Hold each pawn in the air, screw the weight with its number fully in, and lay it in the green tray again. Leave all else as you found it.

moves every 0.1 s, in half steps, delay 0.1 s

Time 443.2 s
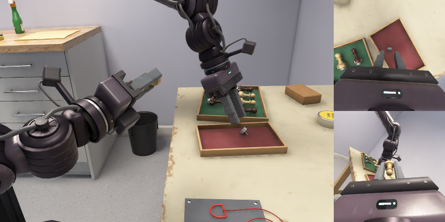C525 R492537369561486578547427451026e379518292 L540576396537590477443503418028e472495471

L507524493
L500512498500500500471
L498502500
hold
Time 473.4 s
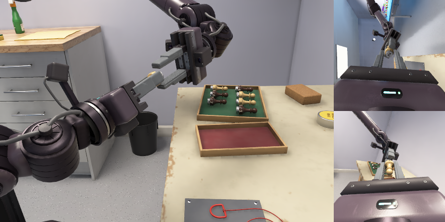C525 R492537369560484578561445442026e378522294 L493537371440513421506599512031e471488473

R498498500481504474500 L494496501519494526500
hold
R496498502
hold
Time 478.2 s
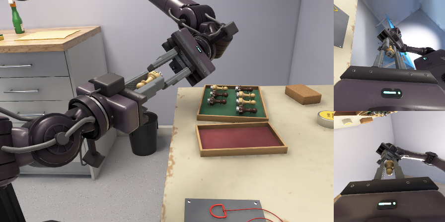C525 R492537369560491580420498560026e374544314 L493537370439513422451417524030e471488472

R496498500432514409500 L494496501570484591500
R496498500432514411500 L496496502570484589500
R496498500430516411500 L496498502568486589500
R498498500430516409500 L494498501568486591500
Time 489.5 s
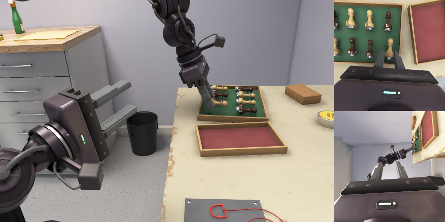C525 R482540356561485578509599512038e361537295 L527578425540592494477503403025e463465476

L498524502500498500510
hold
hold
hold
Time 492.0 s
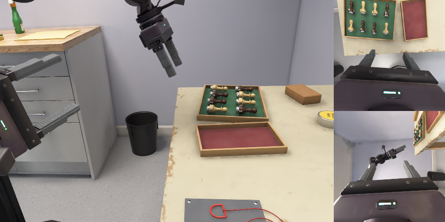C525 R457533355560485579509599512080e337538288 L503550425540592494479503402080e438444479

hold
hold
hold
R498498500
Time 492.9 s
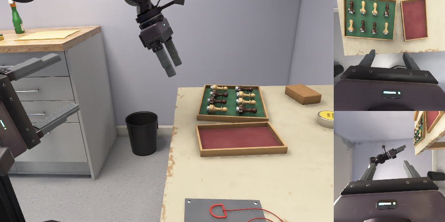C525 R457532355560485579509599512080e337538288 L503550425540592494479503402080e438444479

done
